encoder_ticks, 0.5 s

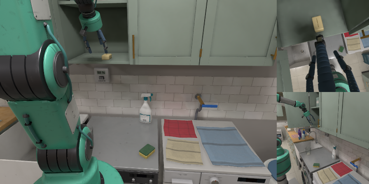R joints 4 -16 6 114 -5 46 -20, 600 -61 660, 50 -10 -86, 25 -94 25, 89. Torso joints 248. Camera -417 -177 802, 92 -9 -38, -11 -99 -1
2098,1861,2121,3340,1993,2573,1815,89,248

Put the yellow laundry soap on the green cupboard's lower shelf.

2097,1859,2119,3340,1994,2582,1815,89,248
